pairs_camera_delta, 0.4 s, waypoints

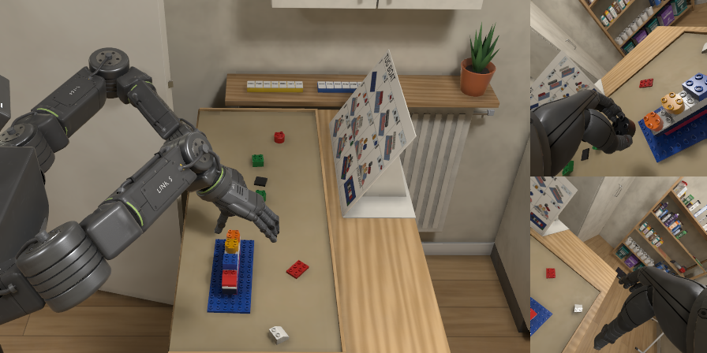R -35 97 1206, -2 77 63, 100 1 1, 81, tips 13 -10 103, 18 89 104, 3 90 105, -11 90 102, -24 88 86. L -81 70 1548, -1 77 64, -100 4 -6, 25, tips 13 -20 104, 20 -58 105, 5 -57 105, -9 -36 47, -18 -34 43. Base. Camera 1172, 1 -77 -64

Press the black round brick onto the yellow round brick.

R: position x=+0 y=+0 z=+0 rotation rx=+0.1 ry=+0.0 rz=+0.0 | L: position x=+6 y=+52 z=-69 rotation rx=-0.1 ry=+4.2 rz=+3.6 grip=-15 thumb thumb_x=+1 thumb_y=-14 thumb_z=-4 index index_x=-1 index_y=+6 index_z=-2 middle middle_x=+0 middle_y=+7 middle_z=-3 ring ring_x=+0 ring_y=+0 ring_z=+0 little little_x=+0 little_y=+0 little_z=+0 | base forward=+0 left=+0 turn_left=+0.0
